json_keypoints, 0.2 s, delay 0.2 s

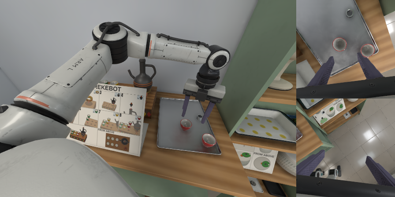R 365 -321 316, 25 -7 -97, -26 -97 0, 128. L 528 124 142, 2 1 -100, 20 -98 0, 73. Base. Head 40 37. Camera 137 56 498, 61 52 -60, 65 -76 0
{"right": {"points": [335.5, -312.6, 432.1, 384.8, -249.7, 316.0, 346.1, -392.5, 316.4]}, "left": {"points": [526.4, 123.0, 262.1, 537.7, 78.5, 141.9, 519.2, 169.2, 142.3]}, "base": [0.0, 0.0, 0.000], "head": [0.702, 0.639]}

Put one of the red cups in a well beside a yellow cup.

{"right": {"points": [335.5, -313.1, 432.0, 384.7, -250.0, 316.0, 346.1, -392.9, 316.2]}, "left": {"points": [537.4, 43.2, 219.1, 548.3, -2.3, 99.3, 527.4, 87.9, 98.9]}}
